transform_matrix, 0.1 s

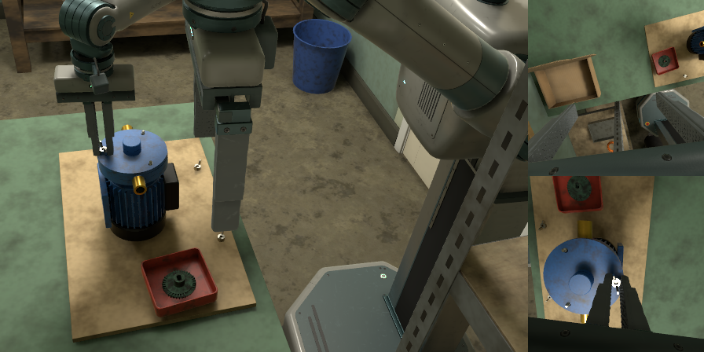R 754 5 1045, 0 0 -100, 100 -2 0, 13. L 621 452 1374, 0 0 -100, 0 -100 0, 128. Camera 698 886 1761, -21 -72 -66, -97 20 9
right matrix: 0.017 1.000 -0.001 0.754 1.000 -0.017 0.001 0.005 0.001 -0.001 -1.000 1.045; gripper: 0.013
left matrix: 1.000 -0.001 -0.002 0.621 -0.001 -1.000 0.000 0.452 -0.002 0.000 -1.000 1.374; gripper: 0.128

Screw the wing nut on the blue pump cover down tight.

right matrix: 0.622 0.783 -0.001 0.754 0.783 -0.622 0.000 0.005 -0.001 -0.001 -1.000 1.045; gripper: 0.000
left matrix: 1.000 -0.001 -0.001 0.620 -0.001 -1.000 0.000 0.452 -0.001 0.000 -1.000 1.374
